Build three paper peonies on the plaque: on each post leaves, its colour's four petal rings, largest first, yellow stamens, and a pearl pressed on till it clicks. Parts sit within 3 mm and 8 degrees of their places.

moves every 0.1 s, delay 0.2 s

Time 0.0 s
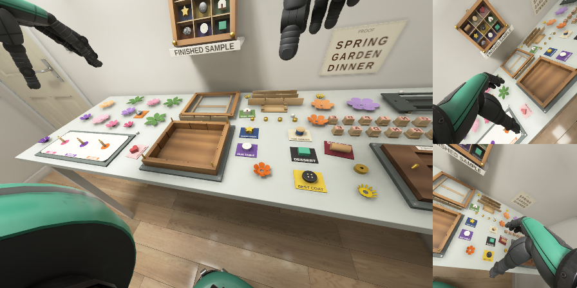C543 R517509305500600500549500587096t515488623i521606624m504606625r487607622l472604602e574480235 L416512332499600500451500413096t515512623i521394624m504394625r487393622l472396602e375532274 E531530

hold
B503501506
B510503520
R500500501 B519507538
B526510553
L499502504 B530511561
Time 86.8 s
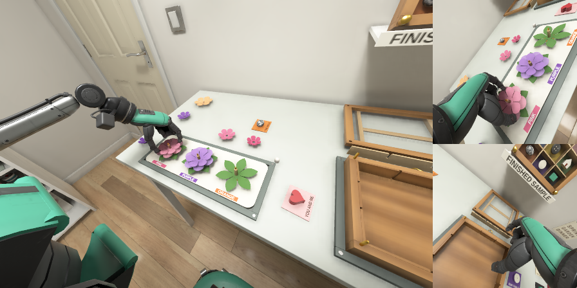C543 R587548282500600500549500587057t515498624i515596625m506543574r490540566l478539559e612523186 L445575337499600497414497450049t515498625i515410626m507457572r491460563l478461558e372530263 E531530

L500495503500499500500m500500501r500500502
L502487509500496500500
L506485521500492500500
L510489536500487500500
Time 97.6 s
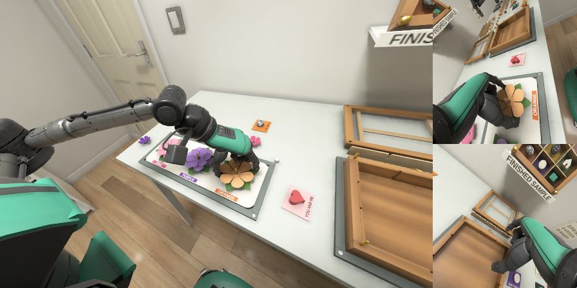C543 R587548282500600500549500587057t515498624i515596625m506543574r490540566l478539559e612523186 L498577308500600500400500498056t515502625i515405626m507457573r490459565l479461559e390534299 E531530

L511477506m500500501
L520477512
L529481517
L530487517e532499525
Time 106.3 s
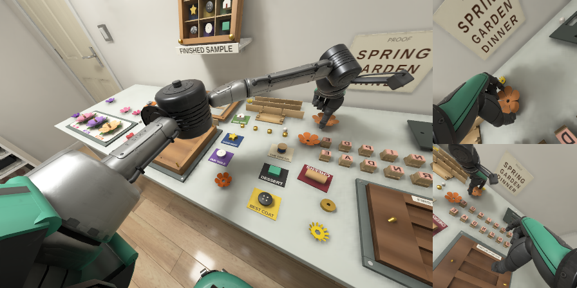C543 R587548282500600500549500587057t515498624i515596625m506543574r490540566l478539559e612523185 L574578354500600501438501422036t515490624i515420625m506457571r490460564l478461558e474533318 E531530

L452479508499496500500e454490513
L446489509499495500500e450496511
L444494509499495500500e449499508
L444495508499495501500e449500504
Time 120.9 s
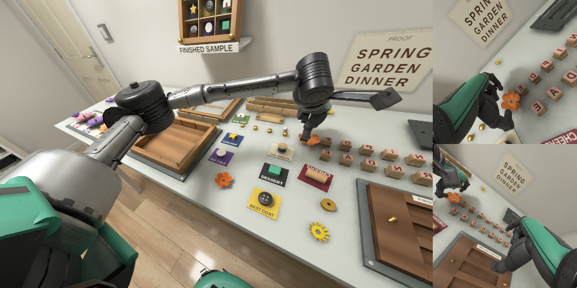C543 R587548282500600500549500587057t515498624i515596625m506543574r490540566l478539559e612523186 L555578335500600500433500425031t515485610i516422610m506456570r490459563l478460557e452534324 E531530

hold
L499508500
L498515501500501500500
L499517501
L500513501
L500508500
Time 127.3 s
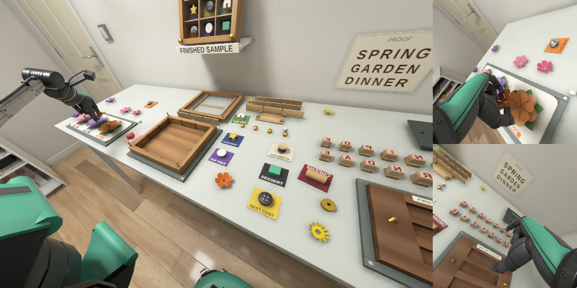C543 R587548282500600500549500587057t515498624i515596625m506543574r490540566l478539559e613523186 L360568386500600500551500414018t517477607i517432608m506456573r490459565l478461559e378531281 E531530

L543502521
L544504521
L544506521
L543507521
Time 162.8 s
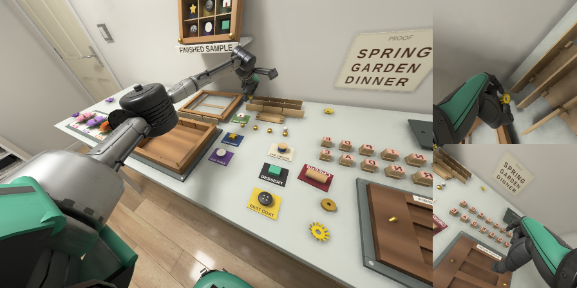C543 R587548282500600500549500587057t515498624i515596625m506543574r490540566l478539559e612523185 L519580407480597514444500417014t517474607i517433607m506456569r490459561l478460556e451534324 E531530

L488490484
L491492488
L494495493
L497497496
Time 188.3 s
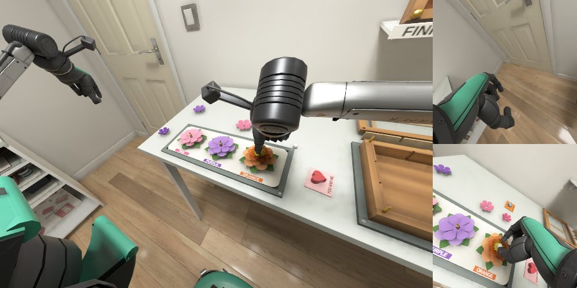C543 R513567319493600505548499588005t515532624i516561625m507544566r490542558l478541553e580518256 L379548378500600500550500414024t516480606i516426608m506456574r490460566l479461560e377531279 E531530

R500499500m500499503r500501503l500500502
Rr500500502l500500502
Rm500500502r500500502
Rl500500502
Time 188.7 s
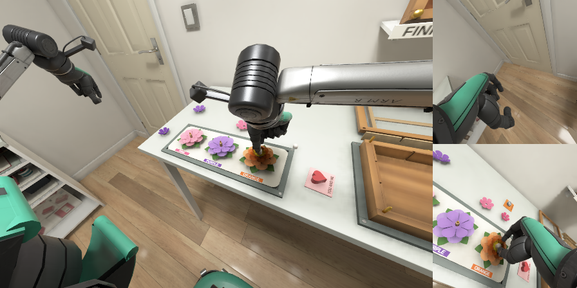C543 R512567319500600500548500588006t515531624i515563625m507542571r490541564l479539557e577517257 L379548378500600500550500414024t516480606i516426608m506456574r490460566l479461560e377531279 E531530

Rm500501502r500500502
hold
Rt500503500i500497500m499502502r500499501
Rt500505500i501495500
hold
Rt500504500i501495500
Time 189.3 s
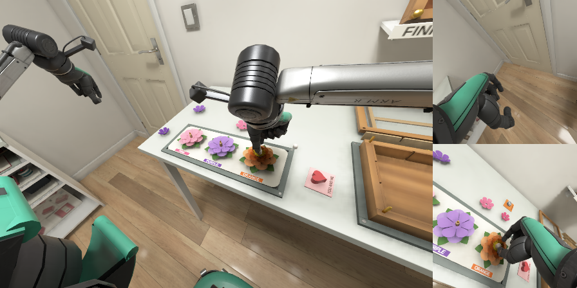C543 R512567319500600500548500588003t515533624i516560626m506543574r490540566l478539559e577517257 L379548378500600500550500414024t516480606i516426608m506456574r490460566l479461560e377531279 E531530

Rt500504500i500495500
Rt500504500i500495500
Rt500504500i501495500
Rt500504500i501496500
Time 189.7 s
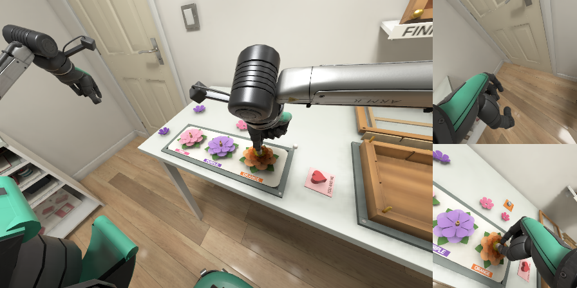C543 R512567319500600500548500588000t515538624i516554626m506544574r490540566l478539559e577517257 L379548378500600500550500414024t516480606i516426608m506456574r490460566l479461560e377531279 E531530

R500500500t500503499i501496499
R501502500t501513496i502486495m500500498r500500498l501501499
R501505500t501515495i502484494m500500497r500500497l501501497
R501507500t500506498i500494498m500500497r500500497
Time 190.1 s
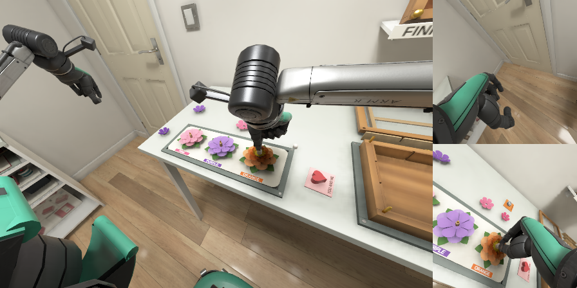C543 R513567319500600500548500588000t515541624i517551626m506544574r490540566l478539559e577517257 L379548378500600500550500414024t516480606i516426608m506456574r490460566l479461560e377531279 E531530

R501508500t501504499i501497499m500500497r500500497l501500497
R500509500t501503499i501499500m500500497l500501498
R500511499t501508497i501495498m500500499r500501499l500500499
R500513499t501514496i501490496l500500501
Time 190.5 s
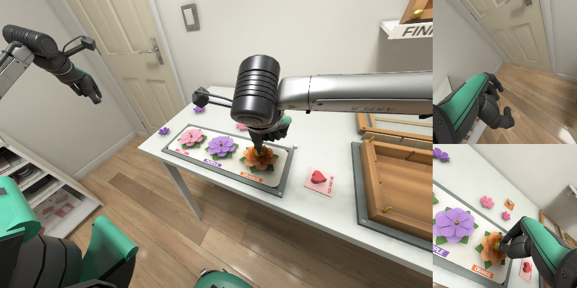C543 R513569320500600500548500588000t515540625i517550625m506544570r490540562l479540556e578518257 L379548378500600500550500414024t516480606i516426608m506456574r490460566l479461560e377531279 E531530

R500514500t504530486i506472485m500500498r500501498l500500499
R501514499499500499500t504530486i506471485m501500497r500500497l500501498
R501513499i506472485r500500497
R501509500m500500497r500501497l500501498
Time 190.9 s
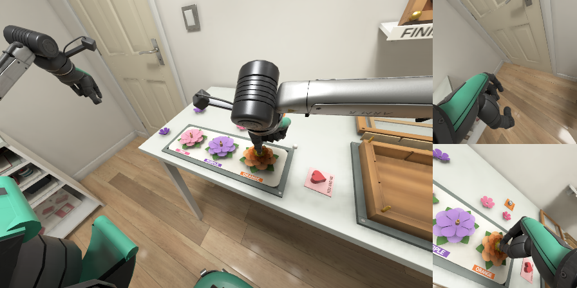C543 R513570320500600502548499587000t513542624i517550625m506544568r490541560l478540554e578519258 L379548379500600500550500414024t516480606i516426608m506456574r490460566l479461560e377531279 E531530

R501503500
R501497499m500500497r500501498l500501498
R501492499m500501498r500501498
R502491498
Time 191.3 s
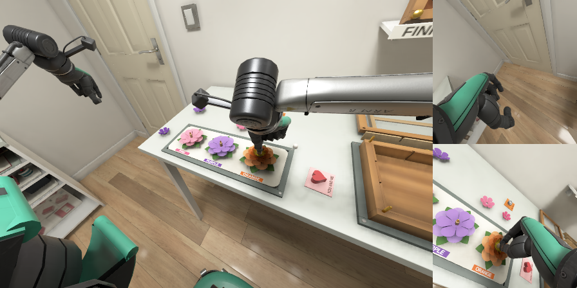C543 R513569320500600500548500587000t513542624i517550625m506544564r490542557l478541552e577518257 L379548378500600500550500414024t516480606i516426608m506456574r490460566l479461560e377531278 E531530

R503492498m500501499
R502496498
hold
hold
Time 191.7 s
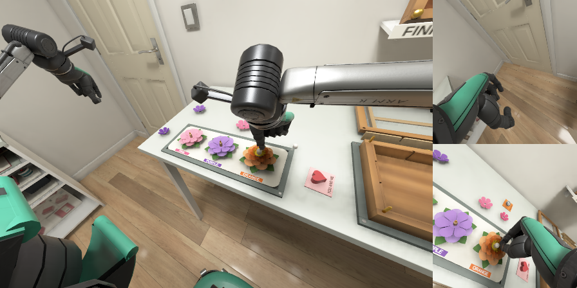C543 R514566319500600500548500588000t512543624i517550625m506545563r490543556l478542551e578517257 L379548378500600500550500414024t516480606i516426608m506456574r490460566l479461560e377531279 E531530

hold
hold
R510494497t505521491i504480491m500501498r499501498l500501498 L513501498500502500500t499505502i499495501
R521488493t504512496i503489496m500501497 L528503496500504500500
R536484489t503503499i501498499 L543504494500505500500
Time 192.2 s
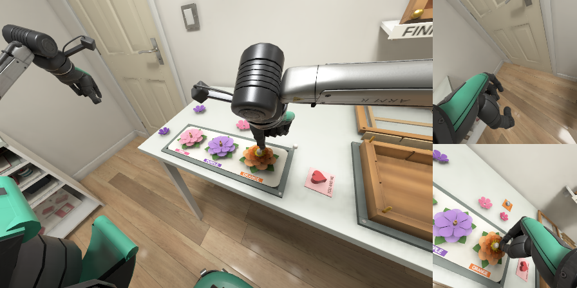C543 R515565318500600500548500588000t512543624i517550625m506545562r490543555l478542551e580516256 L381549378500600500549500413025t516481607i516425608m506456574r490460566l479461560e377531278 E531530

R545485486t502501499i500500499m500499503r500500502l501499502 L551505493500506500500
R550486484t500499499i498502500m500498507r500498506l501498505 L556507493500507500500
R551487484t501501499m500498509r500498508l501497506 L556508493500507500500
R551487484t501504498i500501500m500499508r500498507l501498506 L555509493500507500500
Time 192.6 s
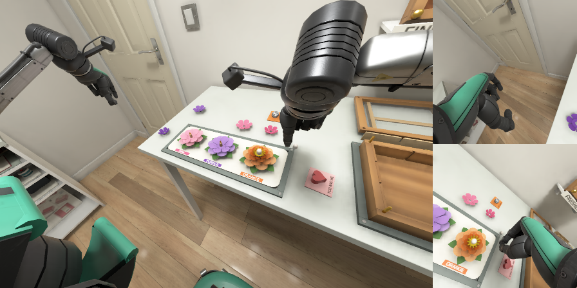C543 R533559313500600501548499587000t513539624i518550625m506545564r490542557l478542552e593515244 L401551376500600500542500409031t515485608i516421609m506456574r490460566l479461560e377531279 E531530

R551488484t501506499i501500500l501499503 L555509493500508500500
R551489483499501500500m500500502r500500501 L555509493499508500500
R551490483t501505499m500500499r500500499l500500499 L555510493499507500500
R552491484t501503499i500502501m500500499l501500500 L555511494500507499500
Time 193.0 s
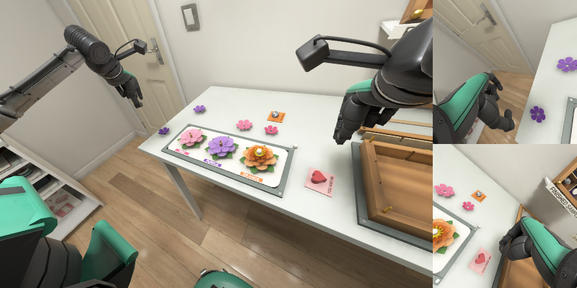C543 R555554307500600500549500587000t513539624i519549625m506544571r490541563l479540557e605516226 L425555373500600500531500405031t515485608i516421609m506456574r490460566l479461560e380530285 E531530

R552492484m500500501r500500501l500500501 L555512494500507499500
R551493484t501504499i499500500 L554512493500507500500
R551494484t501505498i500498499m499500500r500501500l500500499 L554512493500507500500
R552495484500501500500m500500498r500500498 L554513494500507500500e523501527
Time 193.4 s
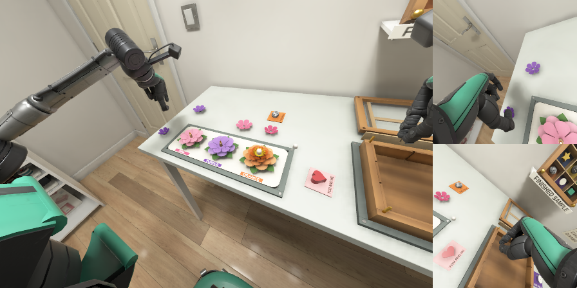C543 R577550300500600500549500587000t514540624i518551626m506543571r490541563l478539558e612520208 L448560370500600500521500402031t515485608i516421609m506456574r490460566l479461560e386531295 E531530

R552495483r500500498 L554514493500507500500e525500526
R551496483i500497499m500500498r500500498l501501499 L554513493500507500500
R549497484 L554515493500507499500
R540498488e499502480 L553516494500507499500
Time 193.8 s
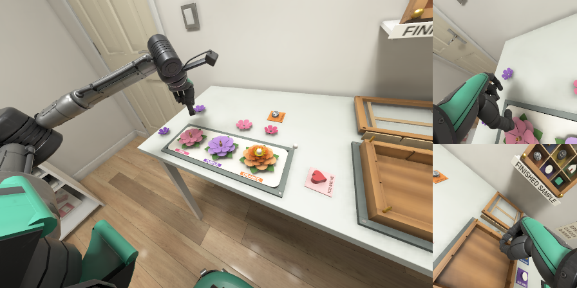C543 R599548293500600500550500587000t514541623i519552626m506543569r490541562l479540556e613524193 L471566367499600500511500401031t515485608i516421609m506456574r490460566l479461560e397531307 E531530

R528500491m500500499l500500499 L553516494500507500500
R514500495 L552516494500507500500
L550516494500506499500
L539513495501505499500e527503511
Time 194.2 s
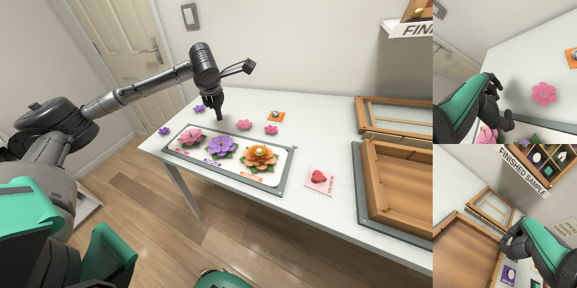C543 R612548289500600500550500587000t514541623i518552626m506544568r490541561l479540555e613525187 L494573365499600499501499400031t515485608i516421609m506456574r490460566l479461560e412534316 E531530

L527509496501504500500e519500507
R499499500 L514503498
L506502499
L502500500500500499500
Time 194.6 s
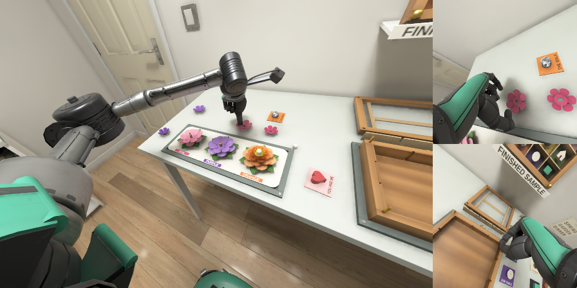C543 R612548290500600500550500587000t514541623i518552626m506544568r490541561l479540555e613525187 L507577363499600500495500400031t515485608i516421609m506456574r490460566l479461560e422535320 E531530

hold
hold
hold
hold
hold
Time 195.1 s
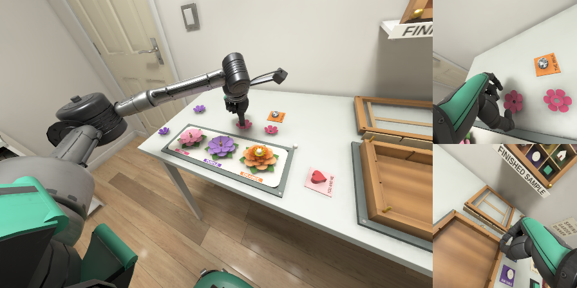C543 R612548290500600500550500587000t514541623i518552626m506544568r490541561l479540555e613525187 L508577363500600500495500400031t515485608i516421609m506456574r490460566l479461560e422535320 E531530

hold
L499499500
hold
L499499500
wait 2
Ri500497499 L502504498500501500500
L503509497500502500500
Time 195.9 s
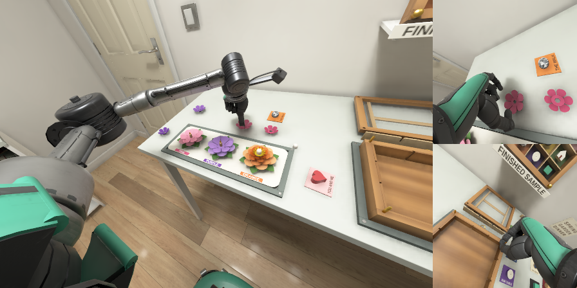C543 R612548290500600500550500587000t514541623i518552626m506544568r490541561l479540555e613525187 L507577363500600500495500400031t515485608i516421609m506456574r490460566l479461560e422535320 E531530

L503514497
L502515499
L501513499
Rt501503499 L500509500
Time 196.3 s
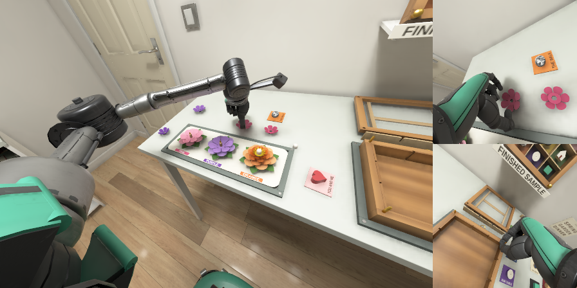C543 R612548290500600500550500587000t514541623i518552626m506544568r490541561l479540555e613525187 L508582362500600500493500400031t515485608i516421609m506456574r490460566l479461560e422537320 E531530

L500505500
L499502500
hold
hold
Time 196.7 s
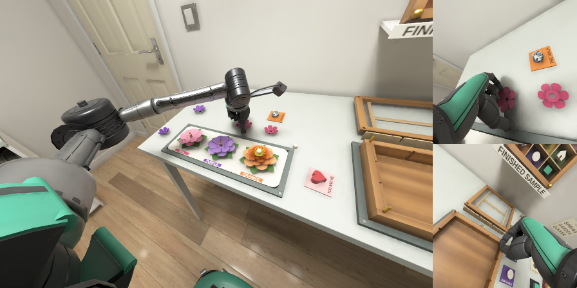C543 R612548290500600500550500587000t514541623i518552626m506544568r490541561l479540555e613525187 L509585362500600500493500400031t515485608i516421609m506456574r490460566l479461560e422538320 E531530

hold
hold
hold
hold
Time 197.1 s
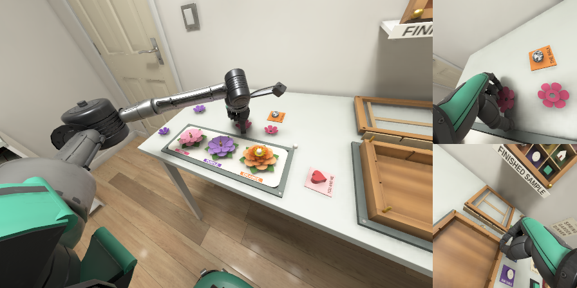C543 R612548290500600500550500587000t514541623i518552626m506544568r490541561l479540555e613525187 L509585362500600500493500400031t515485608i516421609m506456574r490460566l479461560e422538320 E531530

hold
Lt501497498i501503499
Lt502492498i501504499
L500499501t501494499
Ri501498499 Lt500499499i500501499
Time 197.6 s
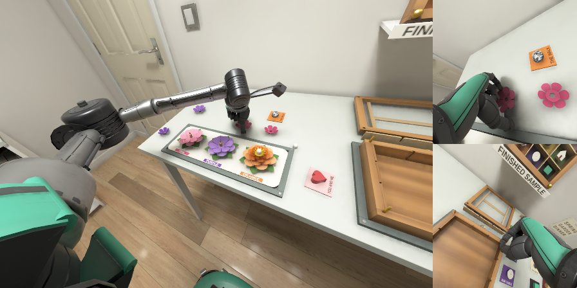C543 R612548290500600500550500587000t514541623i518552626m506544568r490541561l479540555e613525187 L508585362500600500493500400029t516484607i516423608m506456574r490460566l479461560e422538320 E531530

Lt500499499i500503499m500500499r500500499l500499499
Lm500500497r500500497l500500498
L499498499l501500497
L496491498500501500500m500500497r500500497l500500497
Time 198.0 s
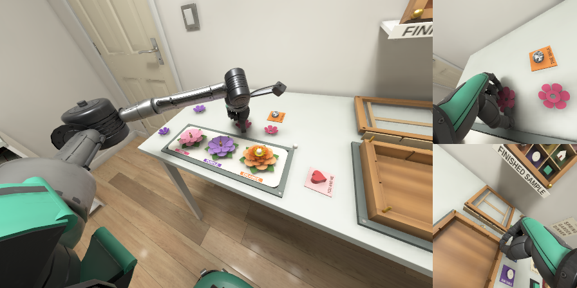C543 R612548290500600500550500587000t514541623i519552626m506544568r490541561l479540555e613525187 L509585362500600500493500400026t517481606i516424607m506456573r490460565l479461559e422538320 E531530

L490483497500503500500
L476478495500506500500m500500497r500499498
L461477494500510500500
Ri500497499 L452479493500512500500l500499499
